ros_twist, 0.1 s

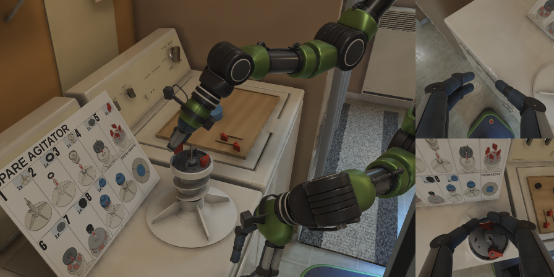R 612 284 229, 47 -20 -86, -16 -98 14, 18, tips 0 -18 145, 12 12 145, -12 22 146. L 400 521 137, 39 31 -87, 62 -79 0, 36, tips 0 27 146, 12 -26 147, -12 -26 147. Base. Camera 341 1038 776, 21 -80 -56, -97 -26 1

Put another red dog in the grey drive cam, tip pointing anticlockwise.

right_twist: {linear: {x: -0.002, y: -0.005, z: -0.002}, angular: {x: 0.00, y: 0.00, z: 0.00}}
right_gripper: {position: 0.003}
right_thumb: {thumb_x: 0.000, thumb_y: 0.000, thumb_z: 0.000}
right_index: {index_x: 0.000, index_y: 0.000, index_z: 0.000}
right_middle: {middle_x: 0.000, middle_y: 0.000, middle_z: 0.000}
left_twist: {linear: {x: 0.000, y: 0.000, z: 0.000}, angular: {x: 0.00, y: 0.00, z: 0.00}}
left_gripper: {position: 0.036}
left_thumb: {thumb_x: 0.000, thumb_y: 0.000, thumb_z: 0.000}
left_index: {index_x: 0.000, index_y: 0.000, index_z: 0.000}
left_middle: {middle_x: 0.000, middle_y: 0.000, middle_z: 0.000}
cmd_vel: {linear: {x: 0.000, y: 0.000}, angular: {z: 0.00}}
